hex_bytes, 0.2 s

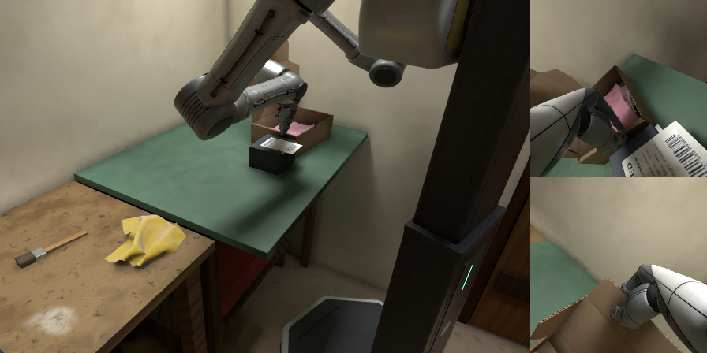R -11 244 1256, -14 99 5, -93 -15 34, 0, tips 17 43 133, 24 58 137, 7 55 135, -11 53 129. L 74 458 1104, -12 99 7, -52 -1 -85, 0, tips 17 -41 134, 18 -59 135, 7 -49 68, -11 -46 61. Base. Camera 1350, 1 50 87, 100 -3 0

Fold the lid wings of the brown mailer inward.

7F38568027EE7EE83BFFF8008008008008008008008008008008008007B57D880B8037EE7E7FFF800800800800800800800800800800800800800800800
